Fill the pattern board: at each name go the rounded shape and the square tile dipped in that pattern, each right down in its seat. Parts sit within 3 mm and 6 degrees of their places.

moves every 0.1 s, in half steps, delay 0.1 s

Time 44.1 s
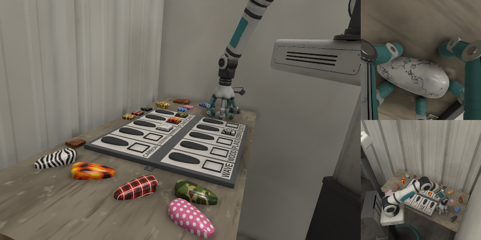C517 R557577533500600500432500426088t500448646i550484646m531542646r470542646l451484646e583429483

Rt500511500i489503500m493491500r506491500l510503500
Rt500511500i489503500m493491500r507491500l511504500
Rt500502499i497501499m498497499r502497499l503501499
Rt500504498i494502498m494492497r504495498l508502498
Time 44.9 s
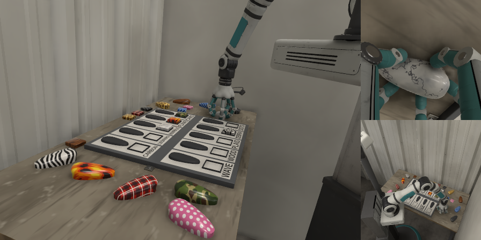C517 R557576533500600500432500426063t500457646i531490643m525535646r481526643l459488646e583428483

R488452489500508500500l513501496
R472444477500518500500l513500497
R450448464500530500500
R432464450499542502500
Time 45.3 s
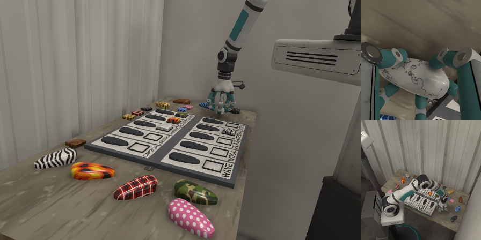C517 R552567530500600501426501433063t500457646i531490643m525535646r481526643l459488646e581420477

R411480438499554502500
R397492427500562500500
R391498422500564500500
R391498422499566502500
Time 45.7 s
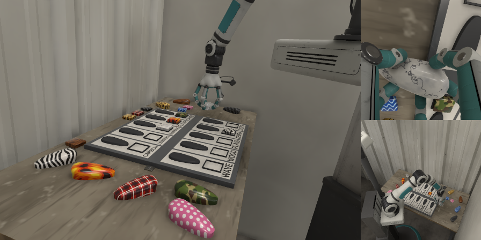C517 R532563516501600501405501468063t500457646i531490643m525535646r480526643l459488646e570419468

R390498424499568502500r502499500l513499497
R391498422499568502500
R391498422499566502500
R391496422499566502500
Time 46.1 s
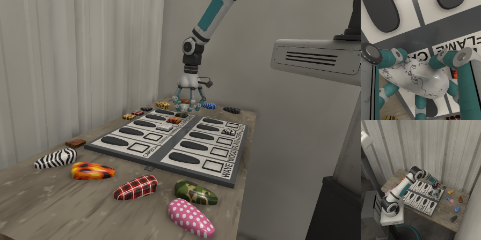C517 R511563501501600500401501512063t500457646i531490643m525535646r481526643l459488646e560421460

R391498422499568502500
R392498423500568500500m493489496r503499499l514498496
R401500429500562500500
R412502437501554503500
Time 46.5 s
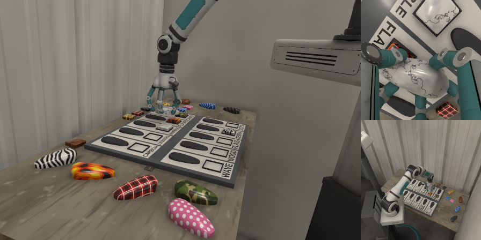C517 R483563483501600500422501562063t500456646i531490643m525534646r481526643l459487646e547431448

R434512451501542503500
R454524464499530502500
R474526481499516502500
R491522492499506502500
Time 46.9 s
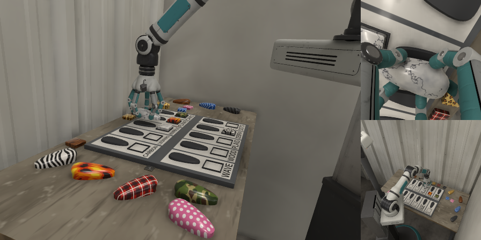C517 R470567474501600500441500581063t500456646i531489643m525534646r481526643l460487646e543438444

R499510497
hold
R503496499502500501500
Ri498502500m493490497r501499500l514497497
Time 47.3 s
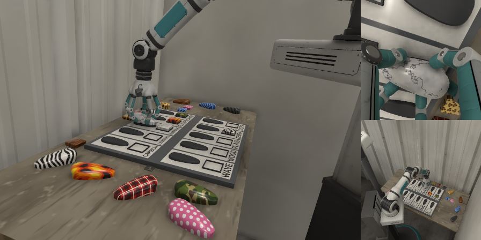C517 R469570473500600500443500582063t500456646i531489643m525534646r481526643l460487646e542441443

hold
R503498499
R504502498500498500500
R506506499500496500500
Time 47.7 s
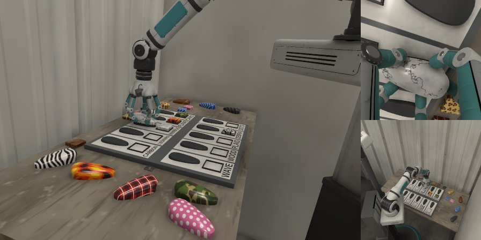C517 R469570473500600500443500582063t500456646i531490644m525534646r481526644l459487646e542441443

R504508498
R503508499
R503506499
R503504499
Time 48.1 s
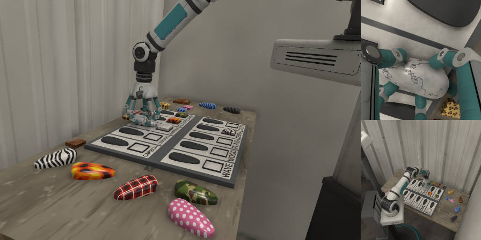C517 R469572473500600500442500581063t500456646i531490644m525534646r481526644l459487646e541443443

hold
hold
R503500499t500508498i498501499m495492498l510500497
Rt500503500i499500500m498497500r501500500l504499500
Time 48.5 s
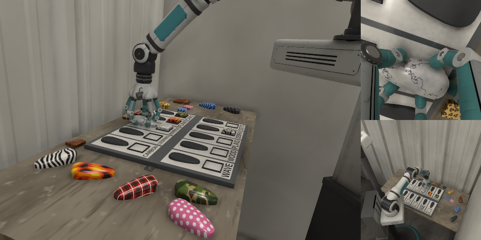C517 R469573473500600500442500582063t500456646i531490644m525534646r481526644l459487646e541443443

Rt500499500i501500500m500501500r500501500l499500500
Rr499501500
R504496498t500499500i501500500m500501500l499499500
R504494498t500499500i501500500m501501500r499501500
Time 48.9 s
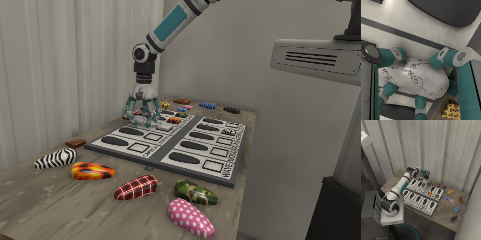C517 R469573473500600500442500582066t500454646i532489644m526536646r480527644l458487646e541443443

R502484497t500497500i503499500m502502500r498503500l497498500
R501470496t500493500i510497501m504506500r494508501l493497500
R499456483500498500500t500492500i515495502m505507500r491513502l492497500
R494450465500494500500t500495500i514496502m504505500r492512502l495498500
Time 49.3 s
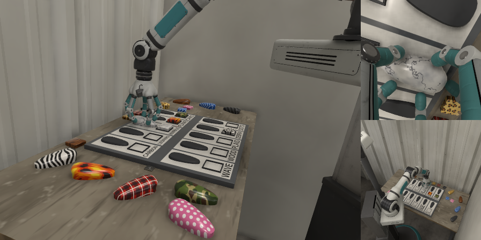C517 R469569472500600500442500581076t500450646i537488645m529539646r477531644l454485646e542441443

R489460440500492500500t500499500m501502500r494508502
R485474415500488500500i505499501r497504501
R480488393500484500500
R477494379500482500500r499501500
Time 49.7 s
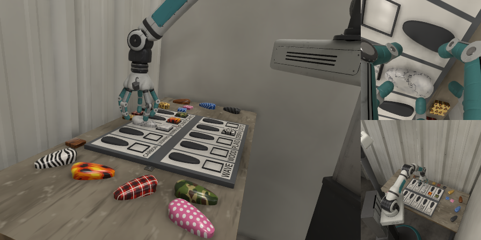C517 R466562458500600500436500577088t500447646i549484646m531543646r470541646l451484646e541434436

R476498371500482500500
R475498368500480500500
R475498368499480502500r500501500
R473498367499480502500
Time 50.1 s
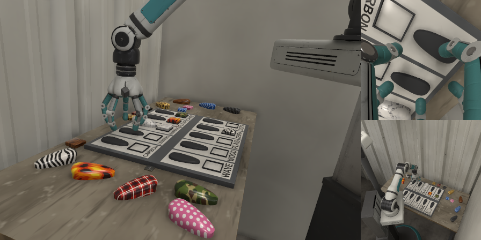C517 R460562430500600501426500567089t500447646i549484647m531543646r469542646l451484646e538433422

R475498368498480499500
R475500368498480499500
R477508376499482502500
R479518387499484502500
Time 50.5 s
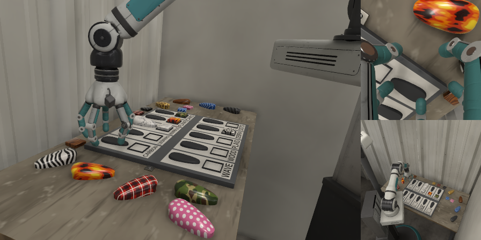C517 R454562402500600500417500555089t500447646i549484647m531543646r470542646l451484646e536437408

R483532410500486500500
R488542432499490502500
R493546460499494502500
R498542482
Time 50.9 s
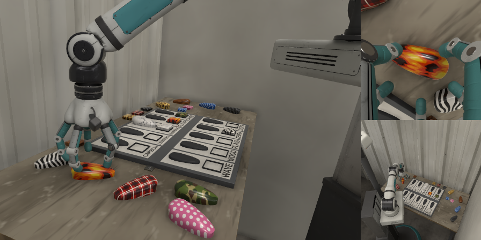C517 R450570383500600500412500547089t500447646i549484647m531543646r470542646l451484646e535449397

R502532494
R501520498
R502510501
hold
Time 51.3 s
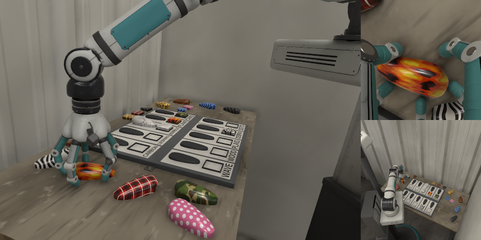C517 R450577382500600500412500547089t500447646i549484647m531543646r470542646l451484646e534456396

hold
hold
Ri501499500
R503498502
hold
R503498502
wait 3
Rt500503500i497501500m498497500r502497500l503501500
Rt500507500i493502500m496494500r504494500l506502500
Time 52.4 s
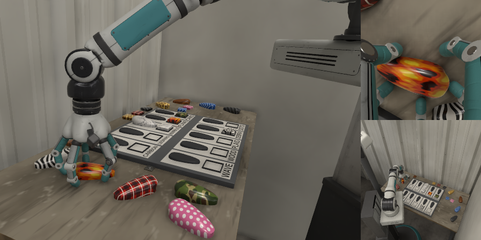C517 R450577382500600500412500547089t500447646i550484647m531543646r470542646l451484646e534457396

Rt500510500i490503500m494492500r506492500l510503500
Rt500511500i488504500m494491500r507491500l511504500
Rt500502500i498501500m499499500r501499500l501500500
Rt500504498i496502498m496494498r503496498l506501498
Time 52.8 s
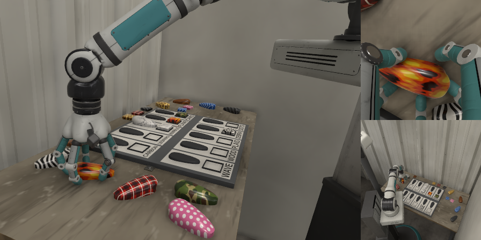C517 R450577382500600500412500547071t500456647i541487647m526537647r476534646l458487647e534457396

Rt500507498i491503497m492489496r505492497l512502497
Rt500510497i487504496m490486495r508489496l515504496
R502490501i490503497m491487496
R503476502r503496498
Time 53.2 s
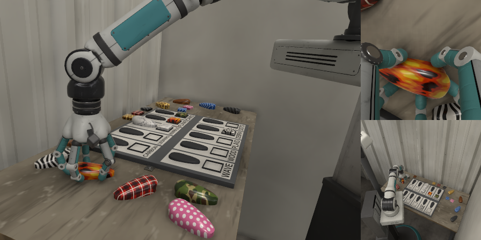C517 R450577382500600500412500547064t500457646i532490644m526535646r481527643l459488646e534457396

R505458511t500509497i498501499r501498499l512500496
R508442524500502500500m491489496l512499497
R513438545500506500500l512498497
R519446568500508500500
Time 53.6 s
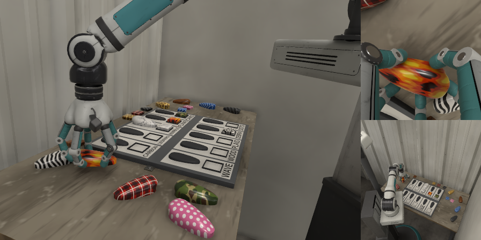C517 R451566387500600500413500549063t500457646i531490643m525535646r481526643l460489646e535445399

R524462593498512499500
R530482614498514499500i499502500r502499500l513498497
R534494626500516500500
R533498630501516498500
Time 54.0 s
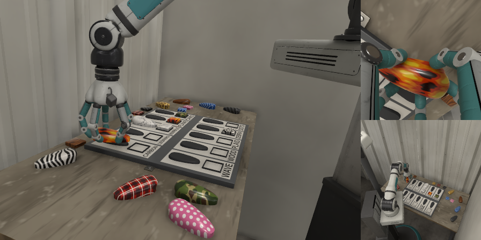C517 R457561410500600499418500557063t500457646i531490644m525535646r481526644l460489646e537434411

R533498630501516498500
R534498629500516500500r503499499l513497497
R534498629502516501500
R533498630503516499500
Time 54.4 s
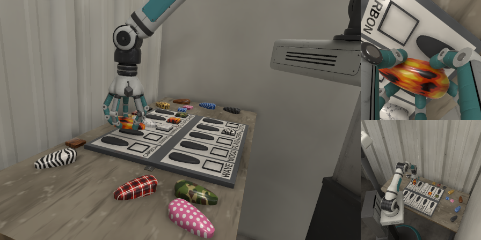C517 R463561435500600499424501565063t500457646i531490644m525535646r481526644l460489646e539431422

R534496629501514498500
R534498629500516500500l513496497
R533498628502516501500
R533498628502516501500
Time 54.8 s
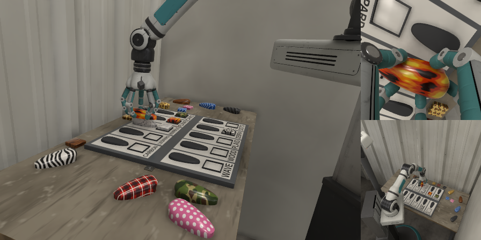C517 R470561467500600499434500575063t500457646i531490644m525535646r481526643l460488646e543432440

R533498620500514500500
R530504609501514498500
R523512588503512499500
R520528564502508501500i498502499m492489497r503500499l514495497
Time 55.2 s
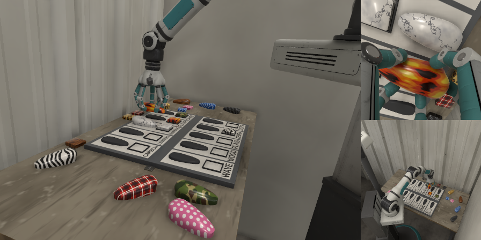C517 R476562489500600499441501581063t500457646i531490644m525535646r481526643l460488646e546435450

R514534540502504501500
R508530520
R504518505
R503506499500502500500
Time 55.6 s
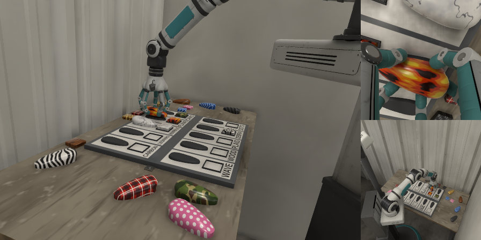C517 R478569497500600500443500582063t500456646i531490644m524535646r481526643l460487646e547443455

hold
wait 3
Rt500510498m494489497l514496496
R501496496
hold
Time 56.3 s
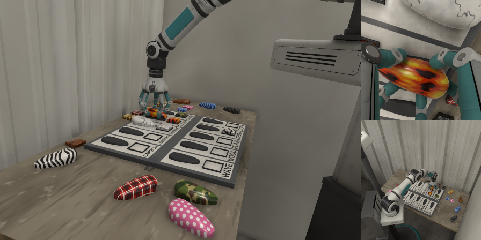C517 R478570497500600500444500583063t500456646i531490644m524535646r481526643l460487646e547444455

R502496497
Rt500511497r501499500l514495496
hold
R503498499
R503502499500498500500
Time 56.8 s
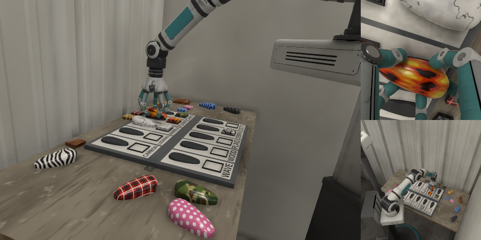C517 R478570496500600500444500583063t500456646i531490644m525534646r481526643l460487646e547444455

R502506501
R503508499
R503508499
R503508499
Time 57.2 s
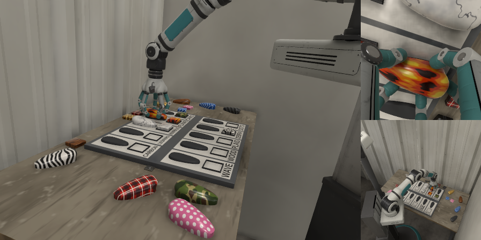C517 R478571497500600500443501582063t500456646i531490644m525534646r481526643l460487646e547445455

R501504498
R501500498t500510497i498501499l514496496
hold
hold
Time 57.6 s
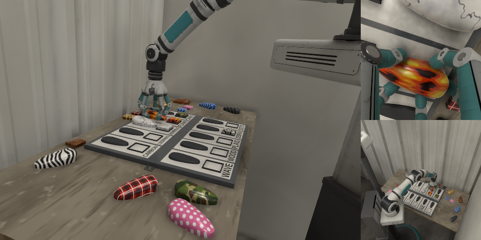C517 R478573497501600500443501582063t500456646i531490644m525534646r481526643l460487646e546447455

R504500498t500505499i499501500m497495499r501499500l507499499
Rt500501500i500501500m500501500r500501500l500500501
Rt500499500i501500500l499500500
R503498499m500501500r499501500l499499500
Rt500499500i501500500r499501500
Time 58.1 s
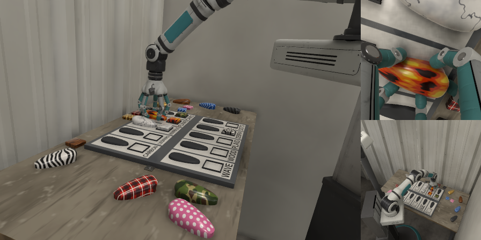C517 R478573497501600500443501582065t500455646i532489644m526536647r481527643l458488646e546447455

R503494499t500499500i502500500m501501500r499501500l499498500
R503482499t500495500i505498501m503504500r497505501l496497500
R504470501t500492500i513496502m504505500r492511502l492496500
R511458512502498501500i513496502r491512502l493497500
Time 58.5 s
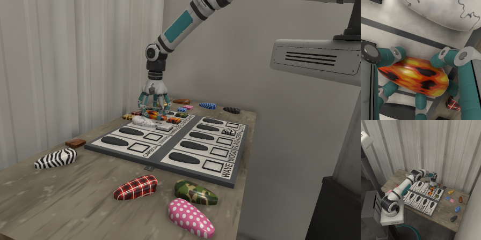C517 R478572497500600500443501582069t500453646i534489644m526537647r480528644l457487646e547446455

R523452527500496500500t500498500i511496502r493510502l496499500
R537460549500494500500t500501500r496506501
R548474568500492500500i503499501m501501500r498503501
R561486589500490500500i502500500
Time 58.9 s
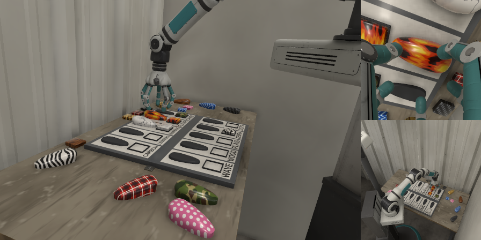C517 R483563505500600500440500580086t500448646i547484646m529541647r471540646l451484646e552438460

R569494602500488500500r499501500
R575498608500488500500i501500500
R576498606500488500500
R569500599502488501500
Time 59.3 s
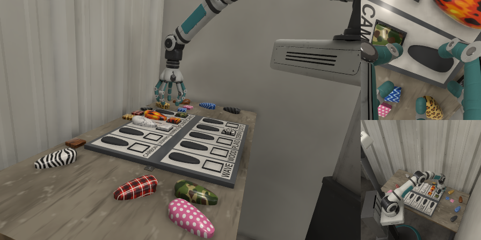C517 R498562527500600499434500575087t500448646i549484647m530541646r470542646l451484646e560441471

R562504587503490499500
R548512565501492498500
R535524545500494500500
R519528525
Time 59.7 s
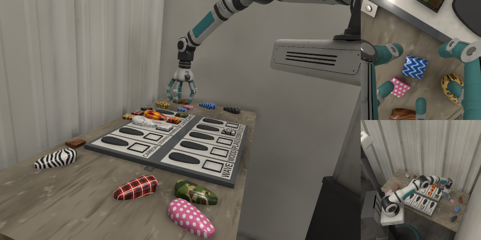C517 R509563543500600500429500570087t500448646i549484647m530541646r470542646l451484646e565447477

R509522511
hold
R504502498
hold
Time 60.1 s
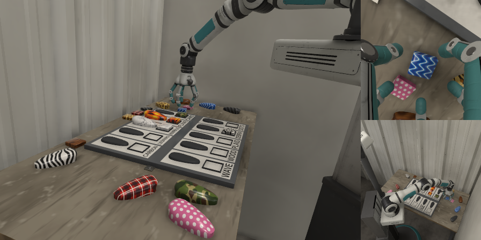C517 R511568547500600499428500569087t500448646i549484647m530541646r470542646l451484646e566452479

hold
Rt500502500i498500500m499499500r501499500l501500500
Rt500505500i495501500m497496500r503496500l505501500
Rt500508500i492502500m495493500r505493500l508502500
Rt500510500i490503500m494491500r506491500l510503500
Rt500502500i497501500m499498500r501498500l502501500
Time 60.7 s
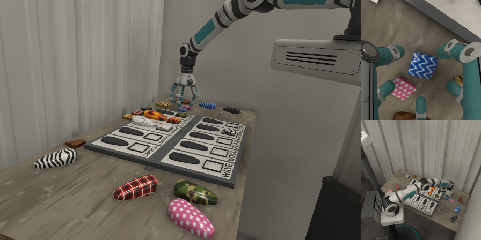C517 R511568547500600500428500569076t500454647i544486647m527537647r473537646l456485646e566452479

Rt500505499i492503498m495494498r504494498l507503499
Rt500502500i498501500m499499500r501499500l501500500
Rt500505500i497501500m498497500r502497500l504501500
Rt500501500i498501500
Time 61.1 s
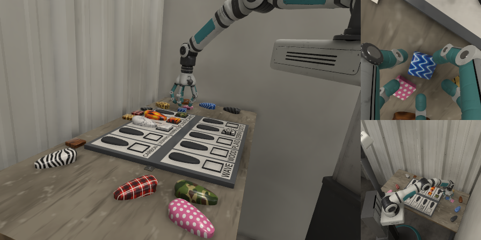C517 R511568547500600500428500569065t500459646i537488646m523532646r476533645l461488646e566452479

Rt500506499i491503498m495492498r505493498l509503498
Rt500501500i499500500m500499500r501499500l501500500
Rt500503500i497501500m498497500r502498500l503501500
R503498499t500498500i504499501m502503501r498502501l497499501
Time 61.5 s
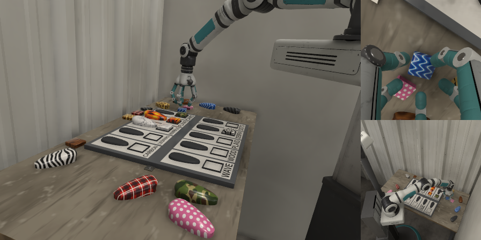C517 R511568547500600500428500569056t500463646i533489645m521528645r479529645l466489645e566452479

R503500499t500499501i503499501
R503502499
R501504498
R502506497
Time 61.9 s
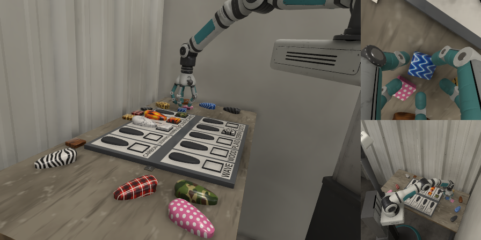C517 R511569547500600500428500569060t500462647i536488647m522530646r477531646l464488646e566453479

R502510497
R504510498
R504512498
R503512499
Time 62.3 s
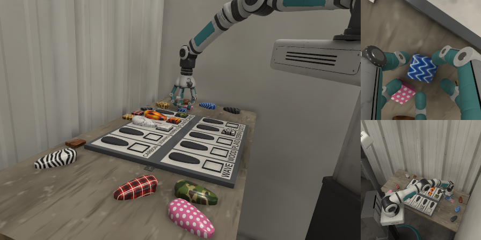C517 R511572547500600500428500569060t500462647i536488647m523531646r477531646l463488646e566455479

R503512499
R503510499
R502510497
R502508497
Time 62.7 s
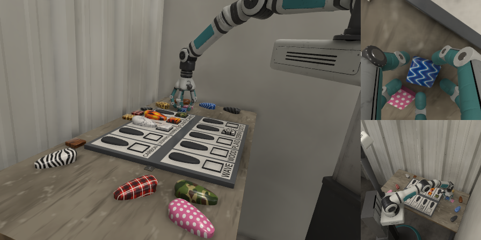C517 R511574547500600500428500569060t500462647i536488647m523531646r477531646l463488646e566458479

R501504498
R503502499
hold
hold
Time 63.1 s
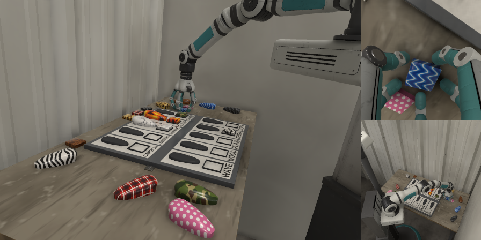C517 R511576547500600500428500569060t500462647i536488647m523531646r477531646l463488646e566459479

hold
R504498498t500504500i497501500m498498501r502498501l502501501
R504500498500502500500t500508500i493502500m496495501r504496501l506502501
Rt500511499i490503500m494492500r506493500l509503500
Rt500506500i495502500m496495500l510503500
Rt500503500i495502500r503495500l506502500
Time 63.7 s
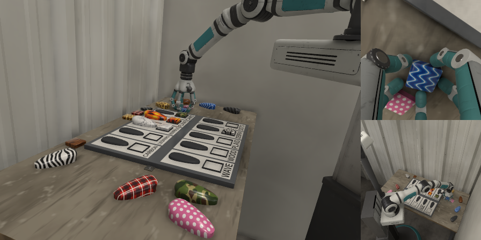C517 R511577547500600500429500570050t500469647i531490647m520527647r480528647l468489647e566460479

Rt500500499i499500500m500499499r501498500l501500500
Rt500505498i494502498m496494497r502496498l504502498
R502498497i493502497m495492497r503496497l505502497
Ri494502497m495493497
R502494497
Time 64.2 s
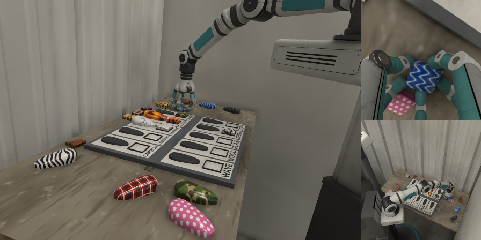C517 R511577547500600500429500570045t500471647i528491647m519526647r482524646l472490647e566460479

R504484498
R503470495500498500500
R505456482500490500500
R506450463500480500500
